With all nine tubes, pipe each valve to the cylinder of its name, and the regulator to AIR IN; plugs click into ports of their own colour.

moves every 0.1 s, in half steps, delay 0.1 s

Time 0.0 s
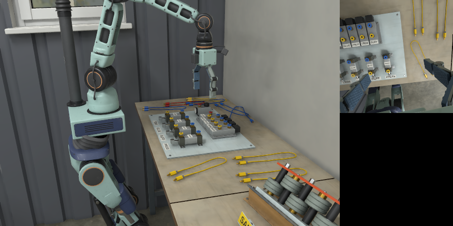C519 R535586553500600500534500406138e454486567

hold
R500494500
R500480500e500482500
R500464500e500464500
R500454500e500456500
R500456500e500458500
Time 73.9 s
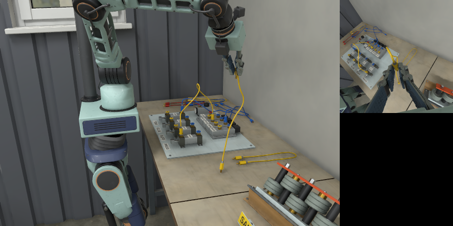C519 R553550494532572562589500454014e448498480

R483586542522466491500e519586442
R489576581511466496500e529554468
R494564602502468500500e540528488
R494562612498466500500
R496566613498468500500
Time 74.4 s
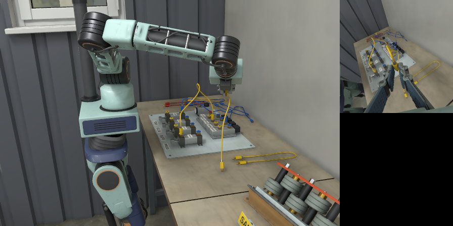C519 R549571508513557581599500484014e454517466

R494570611500474500500
R495572607500482500500
R493574606500488500500
R493576604500492500500
R494576602500496500500
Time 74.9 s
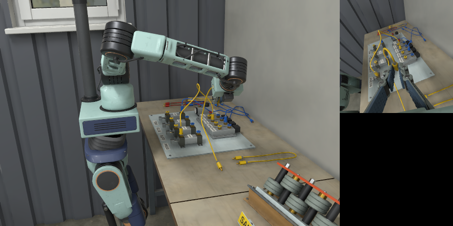C519 R547590538494557582600500507014e469523466

R492582598498496500500
R495590582
R497598566
R502586553
R507564544
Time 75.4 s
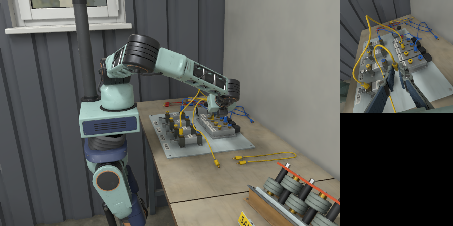C519 R546613562491557581599500511014e483534467

R513536547
R520514554
R522502562
R522500564
R520500562
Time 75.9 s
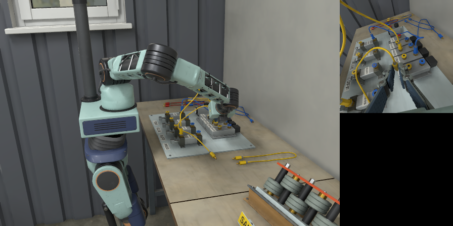C519 R549623577491558581599500511014e495539472

R520498562
R517498555
R515500545
R510500526
hold
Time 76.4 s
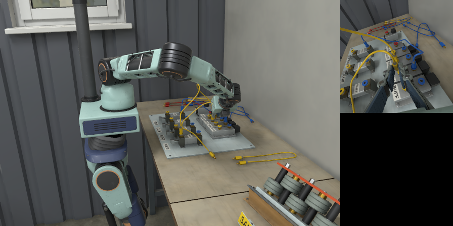C519 R554623592491558581599500511014e506540480

hold
hold
R500512498502500498500
R501524496504500499500
R503524496
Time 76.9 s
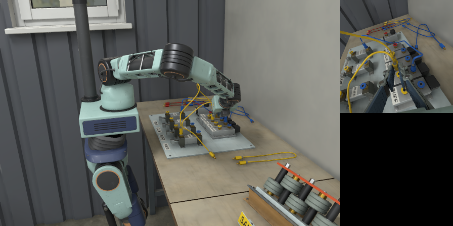C519 R555623593492558581599499510014e507541480

R500518498
R500516500
R500516500
R500518500
R500522500498500500500
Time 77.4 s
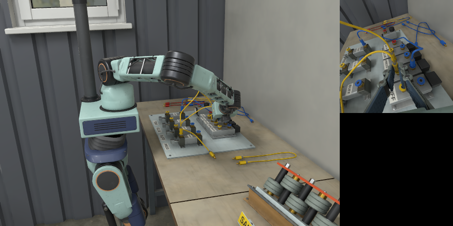C519 R555628593492556582599499510014e507546479

R500528500494500501500
R500532500
R500538500492500501500
R500538500490500498500
hold
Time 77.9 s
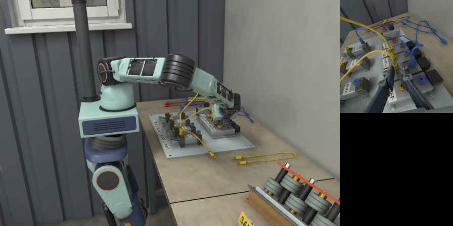C519 R555631593492556583599499510014e508548480

R500536500490500500500
R500524500492500501500
R500510500496500501500
R500502500498500502500
R500498500
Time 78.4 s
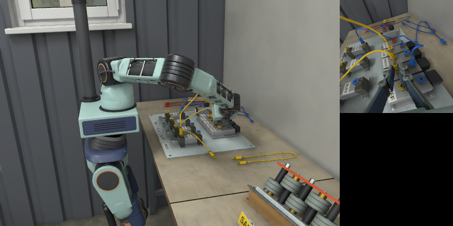C519 R555631593492556583599498510014e508548479

R500496500
hold
hold
hold
R500498500502500500515
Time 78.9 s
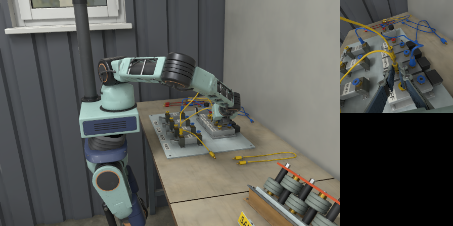C519 R555631593492557582599499510014e508547479

R500502500
hold
R499500496
R501486480
R503472458
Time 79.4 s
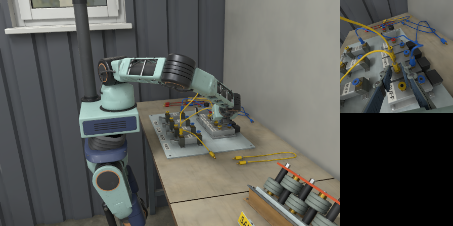C519 R555631592492556583599499510029e508548479

R506460438
R507450430
R507440432
R505428442
R504410464
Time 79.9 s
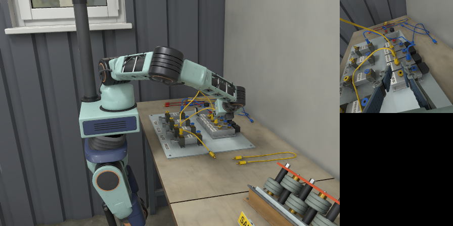C519 R556619577492556582599499510029e498540473

R503392484
R501382496
R500384500e472444508
R500398502e478456509
R502422500
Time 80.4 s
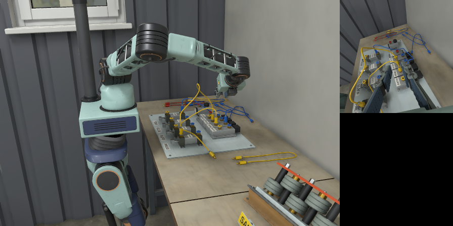C519 R557590572492557582599499510029e489524473

R502456500
hold
hold
hold
R500500502 B499500500
